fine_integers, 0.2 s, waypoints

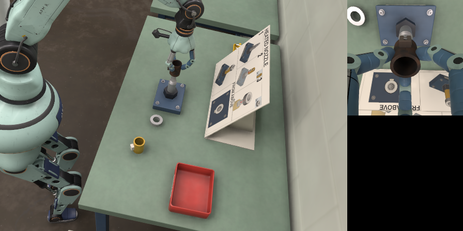R 492 -20 185, -1 0 -100, 80 60 -1, 31, tips 0 -24 145, 21 12 146, -20 12 145. Base. Camera 140 -859 1018, 27 57 -78, 96 -24 15
49194,-2032,18531,-14087,-27994,115,3141,0,-2376,14541,2102,1228,14562,-1991,1154,14537,0,0,0

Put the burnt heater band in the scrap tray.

49210,-2431,18628,-14084,-27990,118,1689,0,-350,13596,-460,-317,13011,475,-296,13075,-11,16,0
